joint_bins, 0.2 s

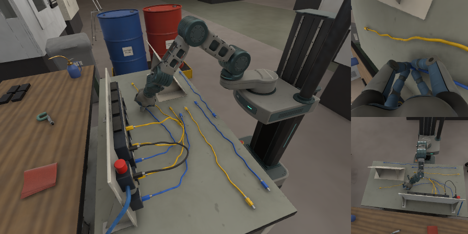R joints 14 -17 46 101 37 13 -81, 681 -212 36, 26 -57 -78, 42 79 -45, 8, tips 0 -8 157, 20 0 156, 0 20 156, -11 0 158. Torso joints 583. Base. Camera 693 653 632, -18 -74 -65, -96 28 -6

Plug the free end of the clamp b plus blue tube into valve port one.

128 128 121 129 129 133 124 0 128 128 128 128 128 128 128 128 128 128 128 128 128 128 128 128
